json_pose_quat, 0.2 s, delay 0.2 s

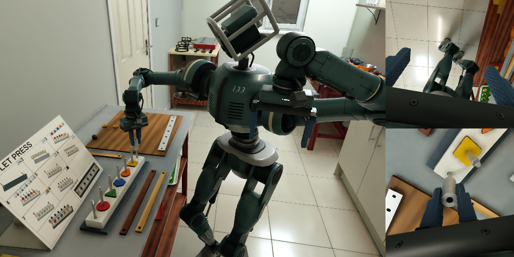R 355 -291 130, 0 0 -100, 100 -6 0, 19. L 336 351 424, 0 0 -100, 50 -86 0, 110. Base. Camera 874 621 740, -61 -64 -47, -74 68 3
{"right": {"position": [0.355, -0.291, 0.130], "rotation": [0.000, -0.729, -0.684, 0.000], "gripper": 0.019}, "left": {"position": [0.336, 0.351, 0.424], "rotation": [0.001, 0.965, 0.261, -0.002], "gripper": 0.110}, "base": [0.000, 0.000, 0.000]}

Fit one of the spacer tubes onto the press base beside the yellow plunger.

{"right": {"position": [0.355, -0.291, 0.093], "gripper": 0.000}}
